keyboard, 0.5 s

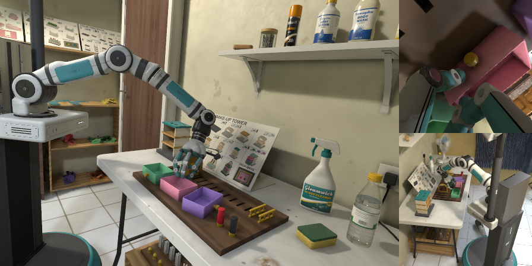R -22 351 850, -24 85 -46, -72 -47 -50, 29, tips 0 -14 147, -20 7 93, 16 21 147, -15 21 147, -47 -15 147. Base. Camera 1153, 2 20 98, 100 -10 0

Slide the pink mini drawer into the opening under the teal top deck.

> a1 f10 s1 x1
